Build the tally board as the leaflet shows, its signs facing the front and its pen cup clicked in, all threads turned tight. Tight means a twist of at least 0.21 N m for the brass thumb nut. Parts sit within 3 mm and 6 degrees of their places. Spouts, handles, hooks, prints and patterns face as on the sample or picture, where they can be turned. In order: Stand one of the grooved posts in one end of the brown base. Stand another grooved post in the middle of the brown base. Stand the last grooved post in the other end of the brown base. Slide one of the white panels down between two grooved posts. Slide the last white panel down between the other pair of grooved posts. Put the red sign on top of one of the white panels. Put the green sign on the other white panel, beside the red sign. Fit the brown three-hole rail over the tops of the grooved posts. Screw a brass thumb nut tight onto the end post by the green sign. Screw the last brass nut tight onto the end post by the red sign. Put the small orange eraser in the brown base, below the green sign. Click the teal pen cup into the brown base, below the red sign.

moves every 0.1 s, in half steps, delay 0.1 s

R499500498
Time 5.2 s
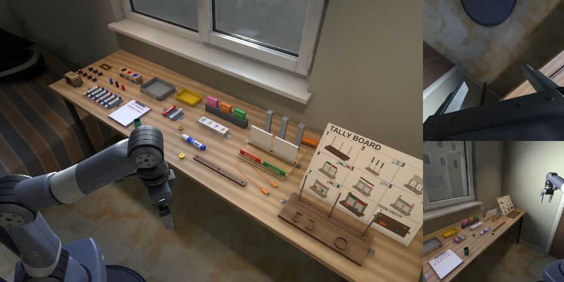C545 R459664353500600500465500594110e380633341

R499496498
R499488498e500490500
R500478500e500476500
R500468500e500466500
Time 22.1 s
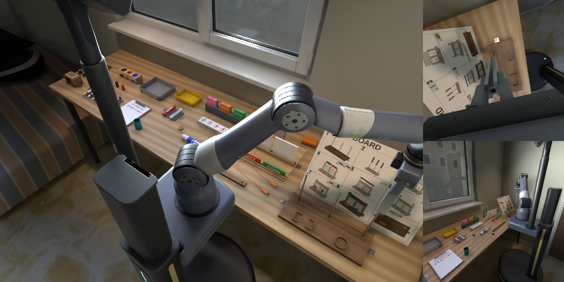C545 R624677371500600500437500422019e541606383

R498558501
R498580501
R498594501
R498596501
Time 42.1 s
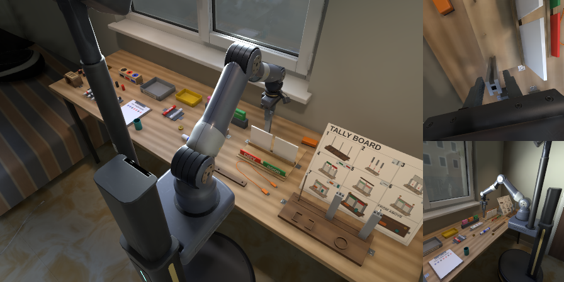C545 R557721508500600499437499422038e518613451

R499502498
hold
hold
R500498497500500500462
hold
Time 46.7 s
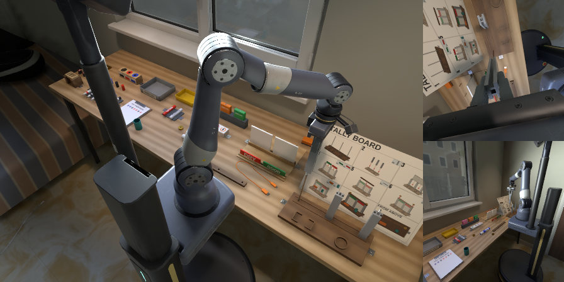C545 R576672410500600500437500422019e499581397

R500498500
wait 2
R500504500
R500508500
R497510500
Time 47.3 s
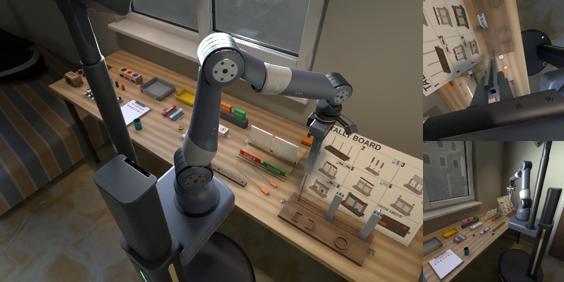C545 R576673410500600500437500422019e499581397

R497510500
R500510500
R500512500
R499510498
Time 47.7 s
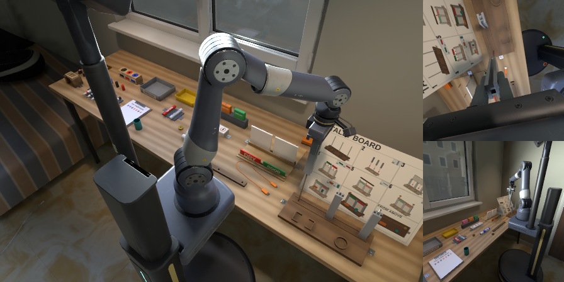C545 R576675410500600500437500422019e500581397

R499506498
R500502500
hold
hold
R500512500
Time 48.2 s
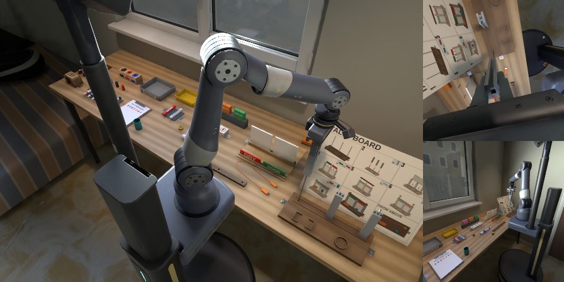C545 R576677410500600500437500422019e500581397

R500532500
R500560500
R500580500
R500592500
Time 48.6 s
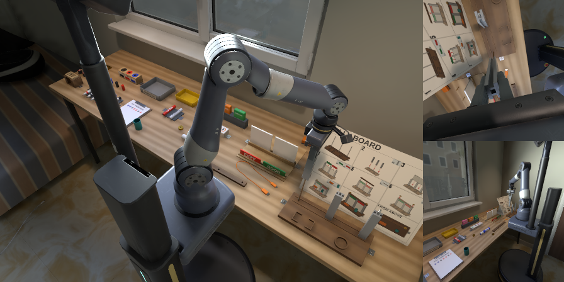C545 R576684410500600500437500422019e504583398

R500598500
R501598502
R501590502
R501572502
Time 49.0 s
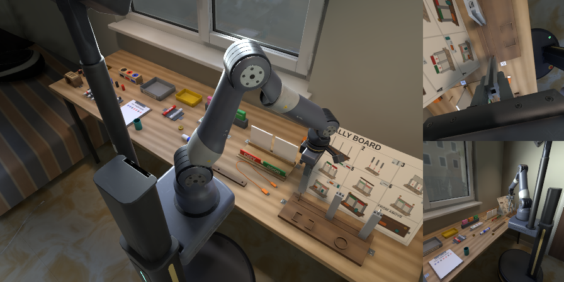C545 R575703410499600500437500422019e516588400

R501558502
R501536502
R501524502
R501510502
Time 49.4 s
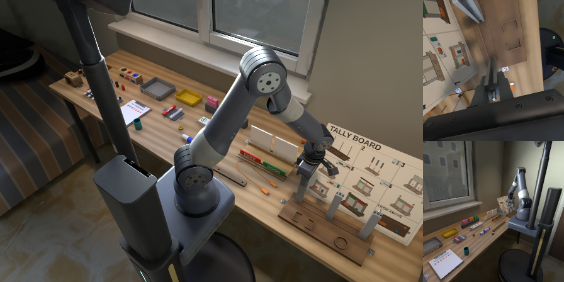C545 R575719410500600500437500422019e525593401

hold
R501500502
hold
R500500500
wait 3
R500500500500500500516
hold
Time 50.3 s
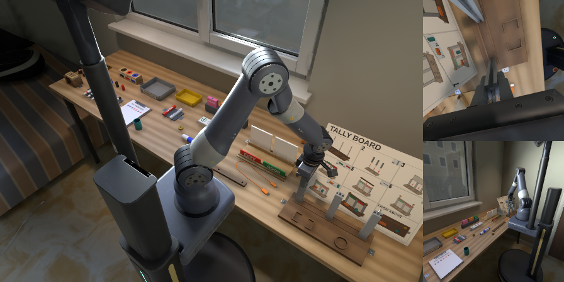C545 R575720410500600500437500422020e526593402

hold
hold
hold
hold
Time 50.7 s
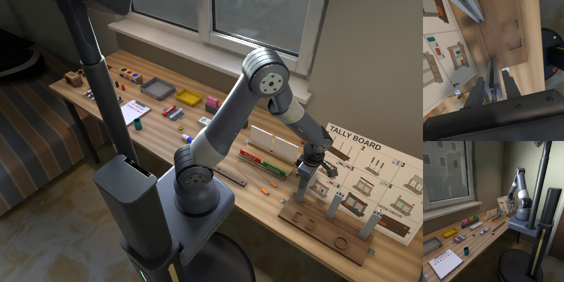C545 R575720410500600500437500422035e526593402

hold
R500486500
R501470502
R498444501
R497422500
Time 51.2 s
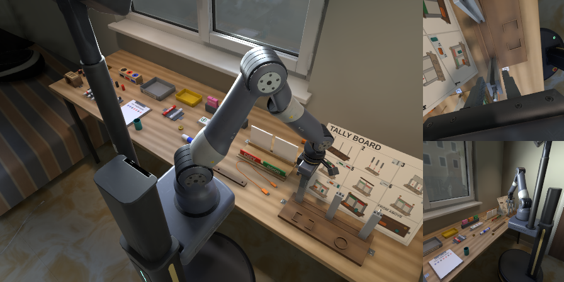C545 R576717410500600500437500422035e524592401

R498416501
R499428508
R496448531
R494472553
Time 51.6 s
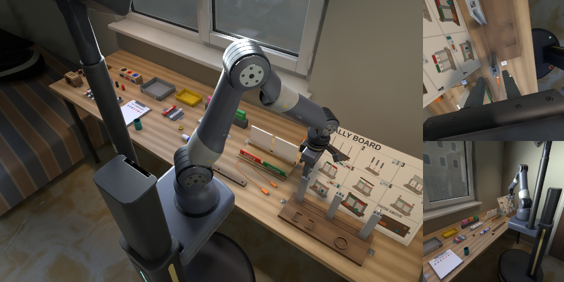C545 R576700411500600500437500422035e513586400

R492492580
R491510599
R488522608
R489528613
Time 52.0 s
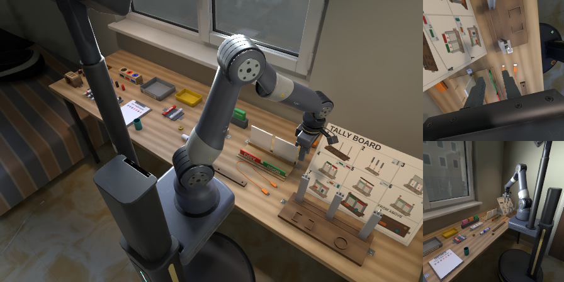C545 R574697425500600500437499422035e512586406

R489534615
R490536607
R490538597
R493538582
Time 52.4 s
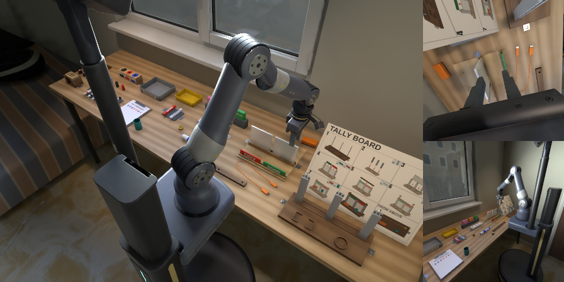C545 R572704449499600499437499422035e517592418

R494534558
R496530537
R498524520
R501516507
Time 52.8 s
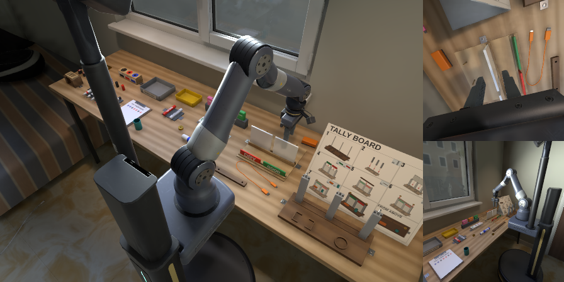C545 R570713466500600499437499422035e521597428

R500508500502500499500
hold
hold
hold
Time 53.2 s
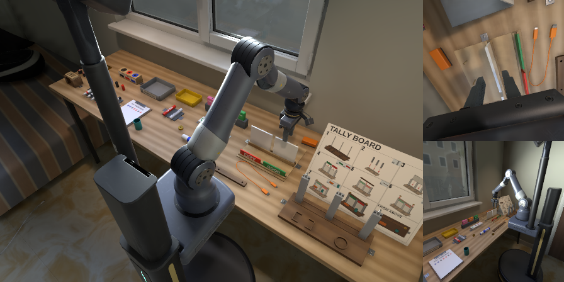C545 R570716467500600500437500422035e521599429

hold
hold
hold
R499498496
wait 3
R500508500500500500489
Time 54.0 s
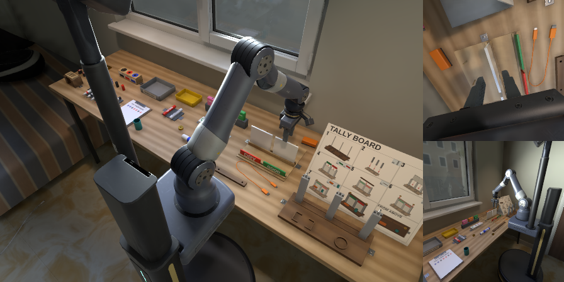C545 R570715467500600500437500422035e521598429

R500520500
R499536498
R499546498
R499542498
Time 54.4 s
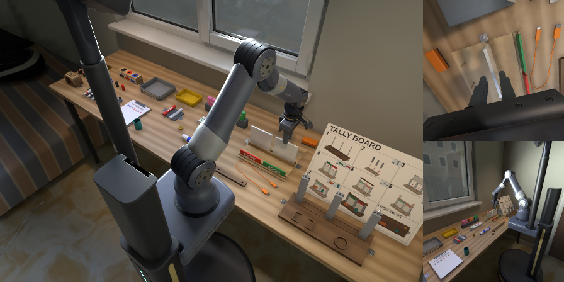C545 R570721467500600500437500422024e523601430

R499534498
R499524498
R502514499
R500508497
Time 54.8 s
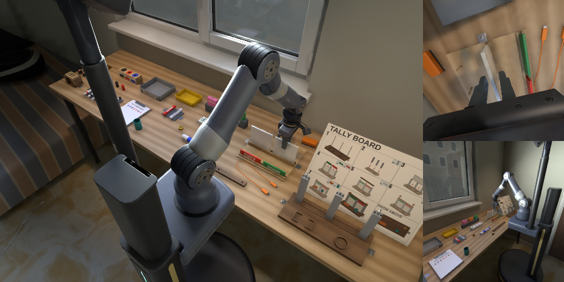C545 R570728467500600500437500422024e527604433

R499502498
hold
hold
R499498498500500500476
hold
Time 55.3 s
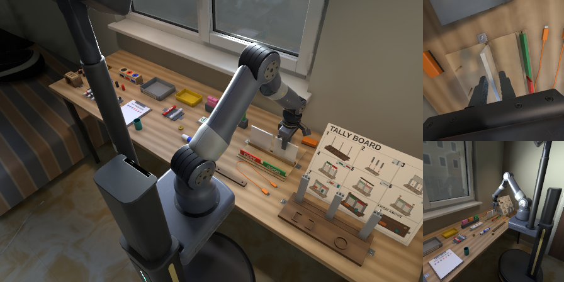C545 R570729467500600500437500422024e527605433

hold
hold
hold
hold
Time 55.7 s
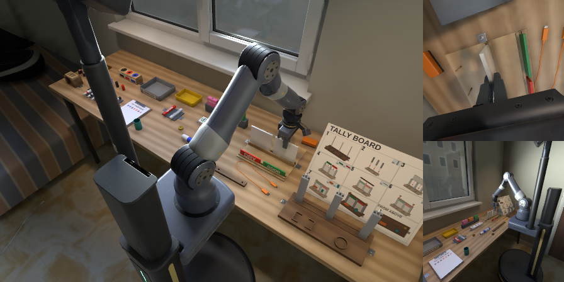C545 R570729467500600500437500422005e527605433

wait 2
R500486500
R500468497
R500442497
R499420496
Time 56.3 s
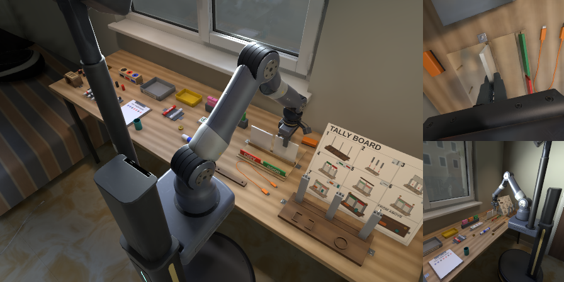C545 R570726467500600499437499422005e526604432

R499408488
R498408481
R500416474
R500420467
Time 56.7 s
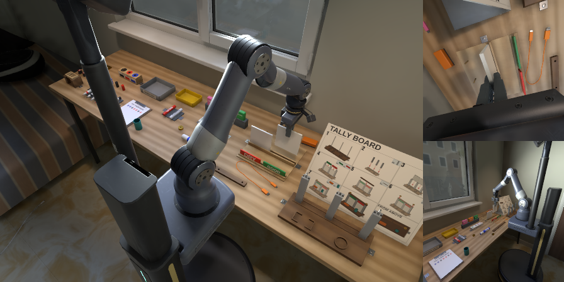C545 R570710465500600500437500422005e518595425

R501426459
R503430452
R506436442
R508442435
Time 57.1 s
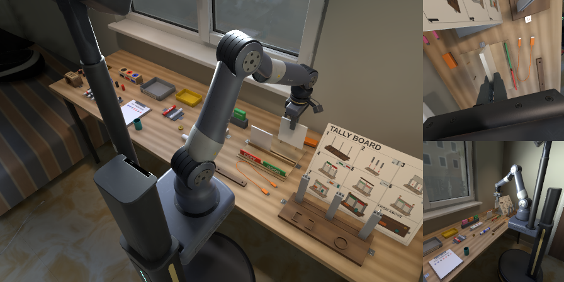C545 R571691456500600500437500422005e510588416

R510448426
R516452416
R522460409
R529468404
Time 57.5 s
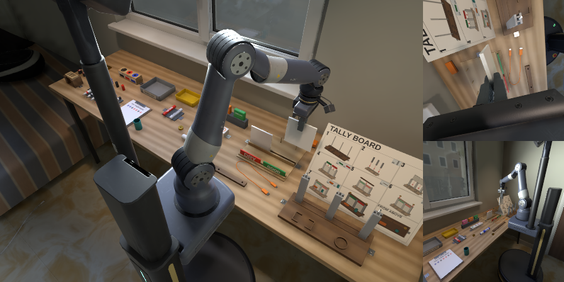C545 R573679441500600500437500422005e505584407

R535476402
R541480397
R553486395
R561490393
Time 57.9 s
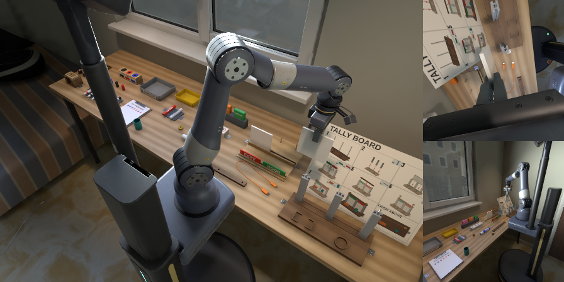C545 R580674422500600500437500422005e505583400

R568494399
R573496402
R579502410
R580512417
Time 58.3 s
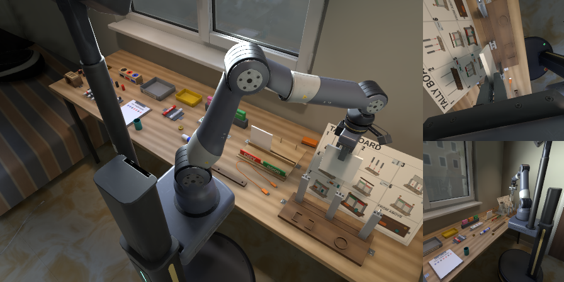C545 R596672396500600500437500422005e515587394

R569522433
R549530456
R527536476
R511540491
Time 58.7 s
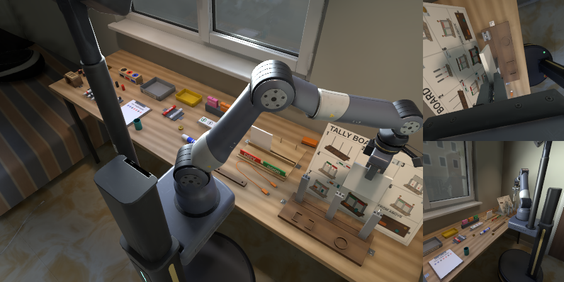C545 R611677382499600500437500422005e529595389

R502532499
R498522501
hold
hold
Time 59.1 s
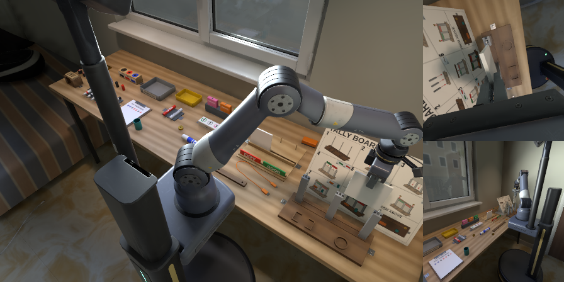C545 R612684380500600500437500422005e532598388

R498498501
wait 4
R498498501
hold
hold
hold
R497502500
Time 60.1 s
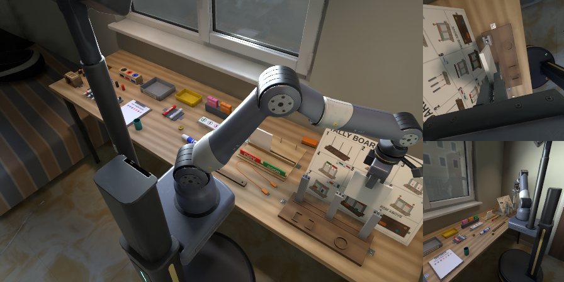C545 R612684381500600500437500422005e532598388

R497506500
R498508501
R498510501
R498510501
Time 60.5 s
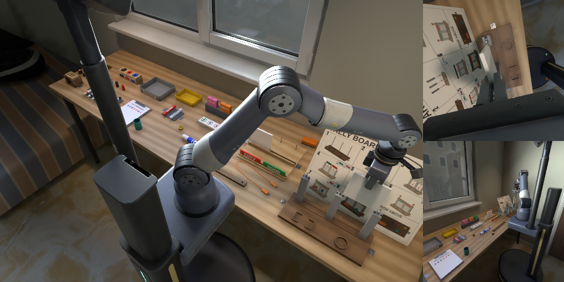C545 R612686381500600500437500422005e532598388

R497510500
R497510500
hold
hold
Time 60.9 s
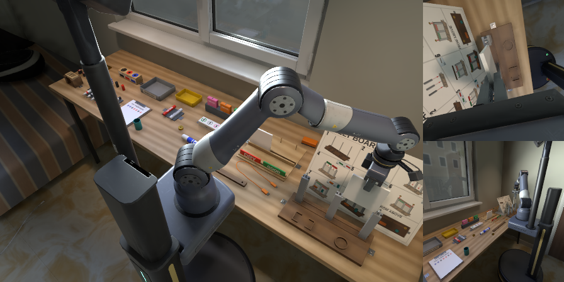C545 R612688381500600500437500422005e533598388

hold
R500510500
R500526500
R498552501
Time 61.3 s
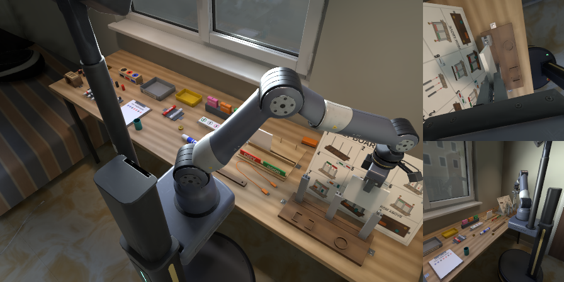C545 R612690381500600500437500422005e534599388

R498570501
R500584500
R500588500
R497586500
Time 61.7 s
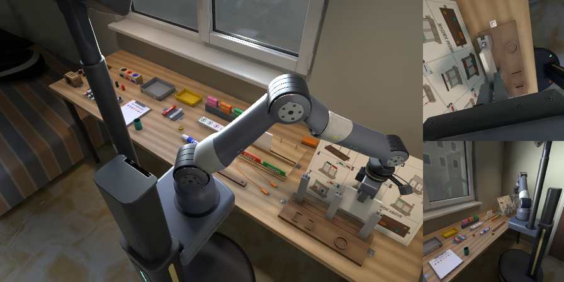C545 R612706381500600500437500422005e539603387

R498578501
R500562500
R500546500
R500528500
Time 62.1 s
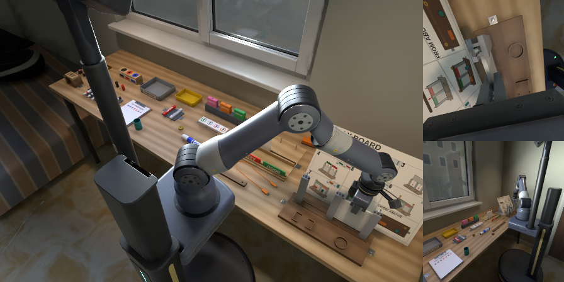C545 R612721381500600500437500422005e545610387

R498518501
R498508501
hold
hold
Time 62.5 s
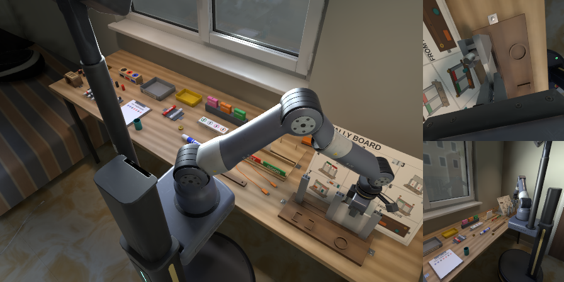C545 R612726381500600500437500422005e547613387

R498498501500500500516
hold
hold
hold
hold
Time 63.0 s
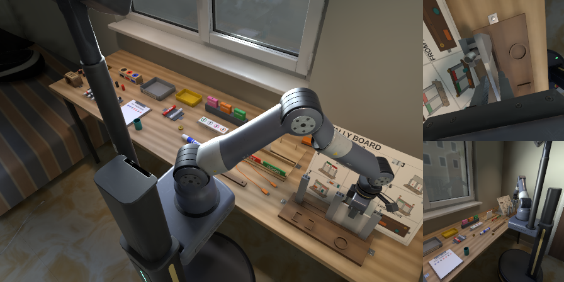C545 R612726381500600500437500422021e547613387

hold
R499484498500500500509
R497466500
R498442501
R495422504
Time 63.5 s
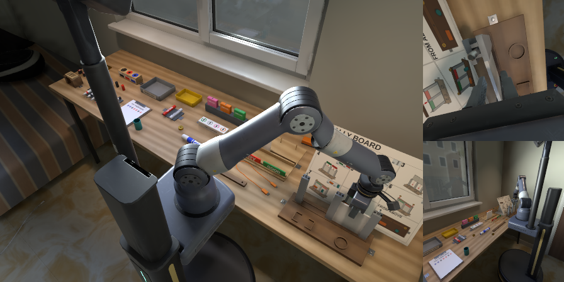C545 R612723381500600500437500422030e546611387

R491416512
R485424520
R479432529
R474440538
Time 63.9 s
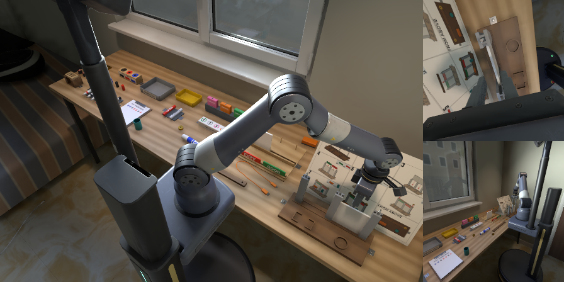C545 R611706383500600500437500422030e538603389

R469452547
R465462556
R456470567
R451476577
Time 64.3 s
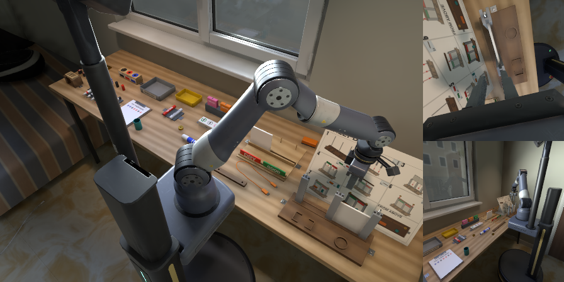C545 R604695393500600500437500422030e530596393

R444486587
R440496595
R437504601
R435512602
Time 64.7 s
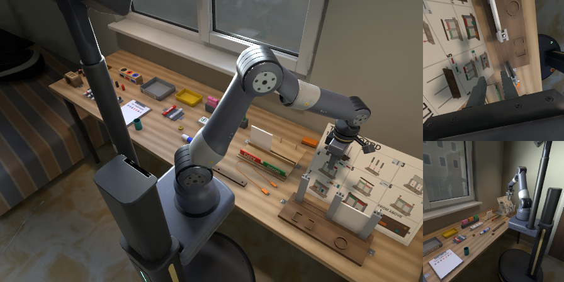C545 R594692409500600500437500422030e520590400

R433518606
R431522607
R431526607
R431526607
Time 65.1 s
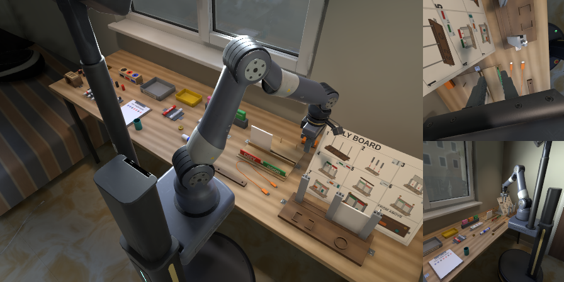C545 R578696435500600499437499422030e514588409

R433526609
R433526606
R431528610
R431530607503500500500
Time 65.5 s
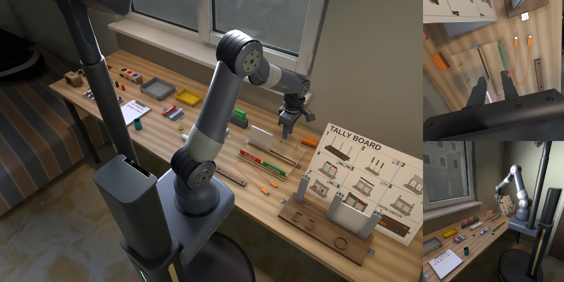C545 R563702459500600499437499422030e511589419

R438532599
R445534586
R461532564
R475530540
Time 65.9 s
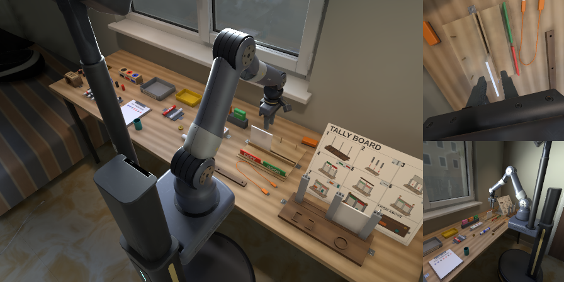C545 R550709480500600499437500422030e509593432

R487524523
R495518509
R498510501
hold
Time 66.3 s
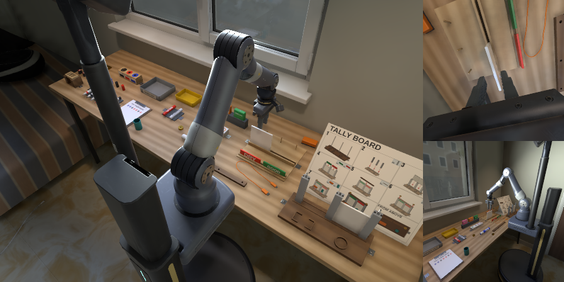C545 R546715487500600500437500422030e509597438

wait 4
R500498497
hold
hold
R500498497
hold
R500500497500500500494
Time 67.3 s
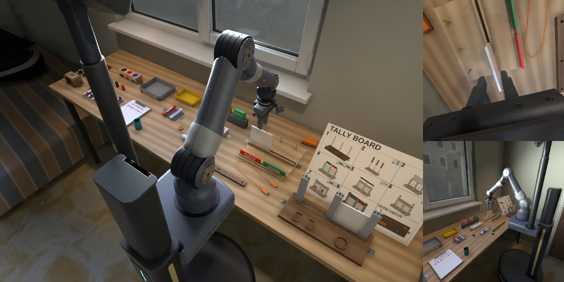C545 R546715486500600500437500422030e510597438

R500510497
R500520497
R499536498
R499546498
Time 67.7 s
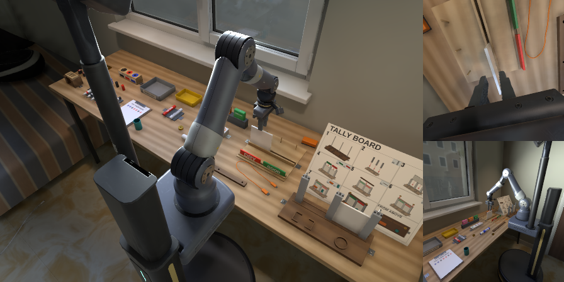C545 R546718486500600500437500422024e510598439

R499544498
R500534497
R500524497
R502516499
